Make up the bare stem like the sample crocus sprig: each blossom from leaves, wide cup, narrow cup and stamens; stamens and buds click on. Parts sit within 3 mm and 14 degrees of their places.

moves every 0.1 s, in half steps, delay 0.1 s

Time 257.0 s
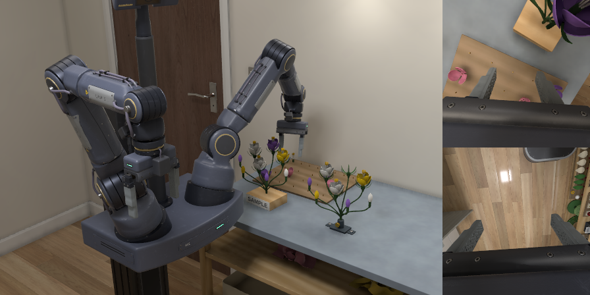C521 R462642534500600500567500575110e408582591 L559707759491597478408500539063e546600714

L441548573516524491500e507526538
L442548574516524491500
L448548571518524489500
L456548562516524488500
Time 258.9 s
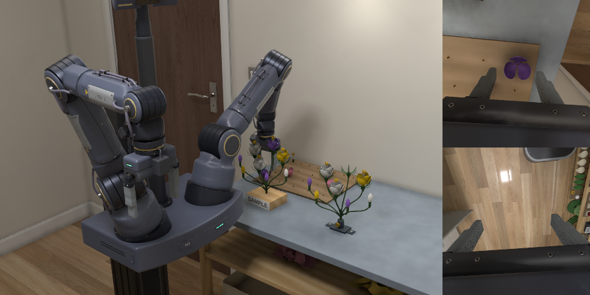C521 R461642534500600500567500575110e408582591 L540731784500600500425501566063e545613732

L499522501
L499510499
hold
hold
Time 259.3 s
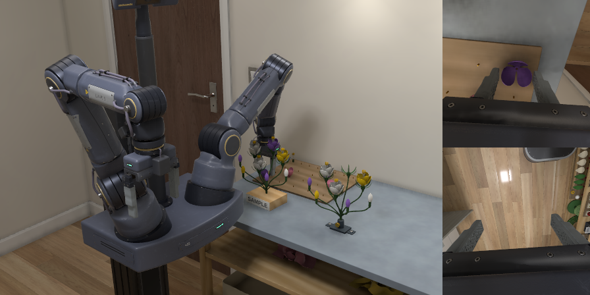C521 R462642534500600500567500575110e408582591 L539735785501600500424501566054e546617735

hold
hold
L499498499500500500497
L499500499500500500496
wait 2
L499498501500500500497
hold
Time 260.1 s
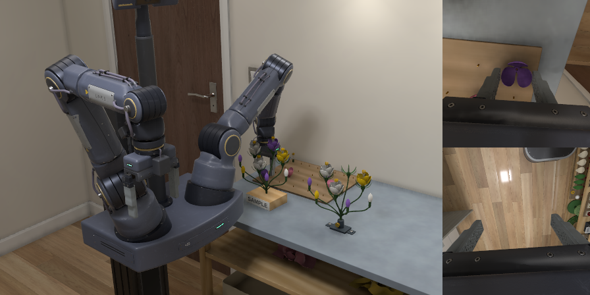C521 R462642534500600500567500575110e408582591 L539735785500600500424501566048e546617735

L499498499500500500497
hold
L499492499
L500478500500500500497
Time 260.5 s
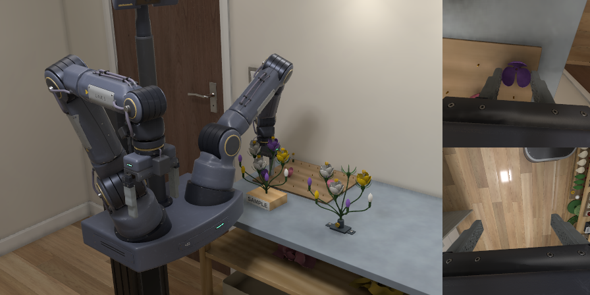C521 R462642534500600500567500575110e408582591 L539735785500600500424501566045e546617735

L502460494
L507444483
L517436472500500500497
L525438460
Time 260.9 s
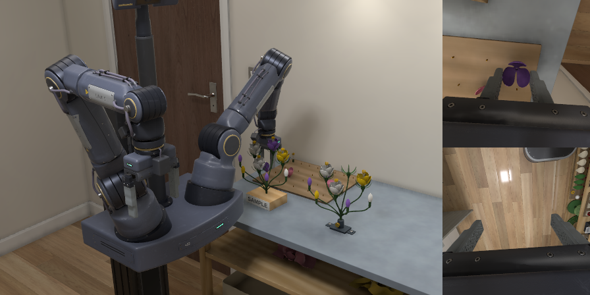C521 R461642534500600500567500575110e408582591 L541726782500600500424500566042e545611731

L528444453
L530452451500500500497
L531454450
L534454447
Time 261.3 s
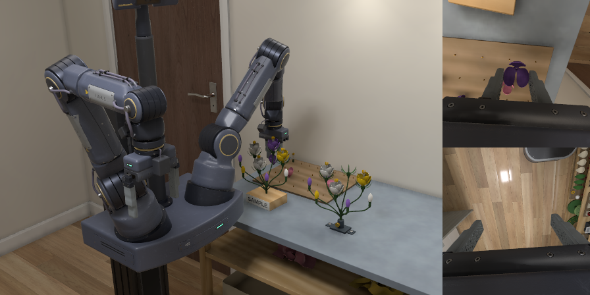C521 R462642534500600500567500575110e408582591 L548714772500600500425500566039e542600719

L532458446
L533460444500500500497
L535460445500500500496
L535462445500500500508
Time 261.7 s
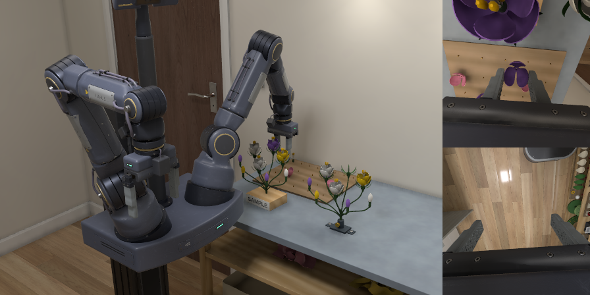C521 R462642534500600500567500575110e408582591 L555705760500600500424500566037e535591710

L535464443
L536464441500500500508
L536464444
L538466442
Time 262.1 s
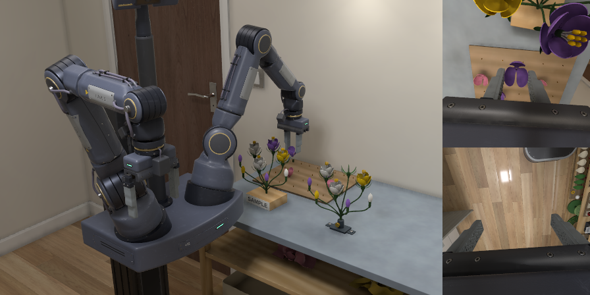C521 R461642534500600500567500575110e408582591 L563697748500600501425500566036e526585705

L536466441497500500508
L535468443
L538468442
L538470442
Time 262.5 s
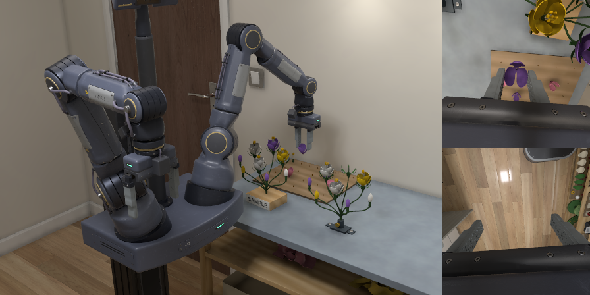C521 R461642534500600500567500575110e408582591 L572689735500600500425500566036e518583705

L536472441
L537472440
L537472440
L537472440
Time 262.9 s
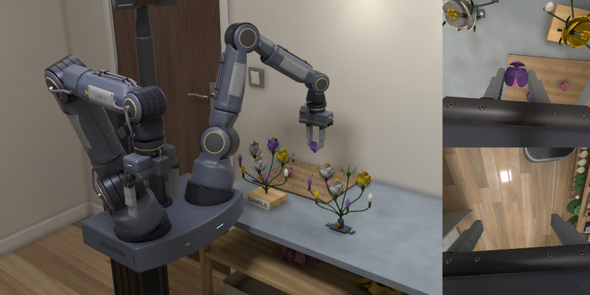C521 R461642534500600500567500575110e408582591 L580683722500600500424500566036e516582705

L537474440
L537476440
L539478441
L539480441
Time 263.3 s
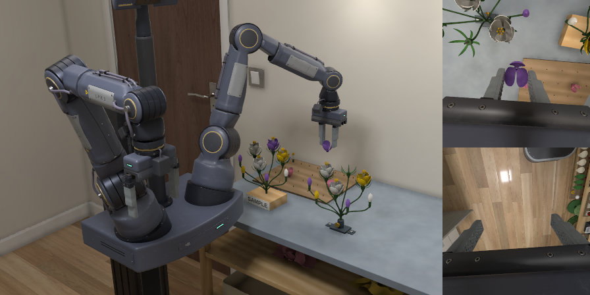C521 R462642534500600500567500575110e408582591 L589678708500600500424500566036e519583704

L539482438
L540486437
L536498441
L535514445
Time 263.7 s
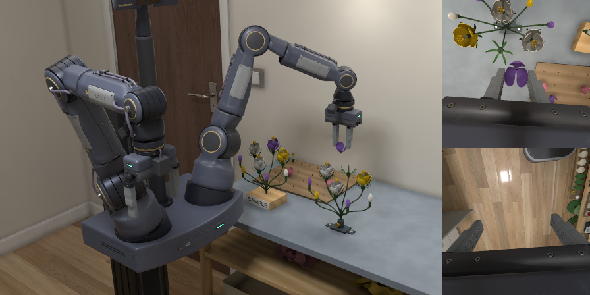C521 R462642534500600500567500575110e408582591 L598675695500600500425500566036e525584700

L525526460
L509530484
L499524499
hold
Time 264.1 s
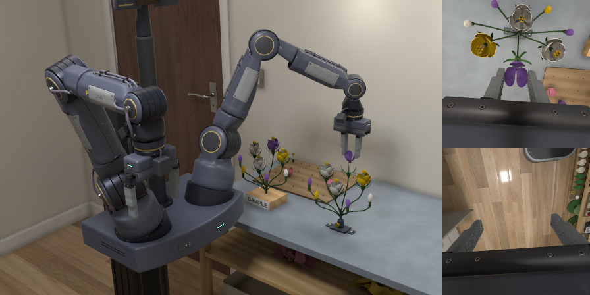C521 R462642534500600500567500575110e408582591 L602680687500600500425500566036e532586695

hold
hold
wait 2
L497498503
hold
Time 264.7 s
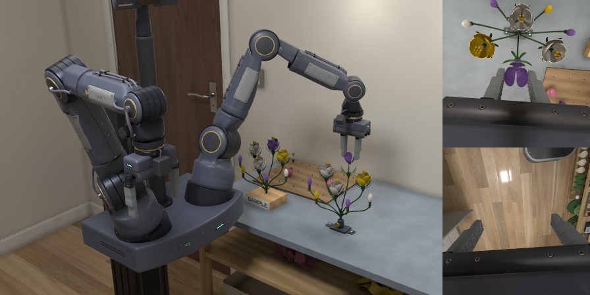C521 R462642534500600500567500575110e408582591 L602681688500600499425500566036e533586694

hold
hold
L497502500
L497506500
L496508502
